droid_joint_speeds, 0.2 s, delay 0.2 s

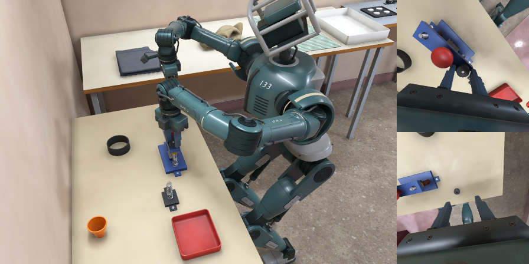R joints 108 45 -84 108 -71 104 -114, 405 -176 987, -1 0 -100, 0 -100 0, 55. L joints 109 25 -98 94 108 -90 99, 454 70 931, 0 0 -100, -52 86 0, 35. Torso joints 266. Base. Camera 613 945 1691, -21 -74 -63, -96 28 -1

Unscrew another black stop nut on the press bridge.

[0.00, 0.00, 0.00, 0.00, 0.00, 0.00, 0.00, 0.50, -0.11, 0.01, 0.14, 0.00, -0.09, -0.09, -2.01, 0.68, 0.002, 0.000, 0.000, 0.00]
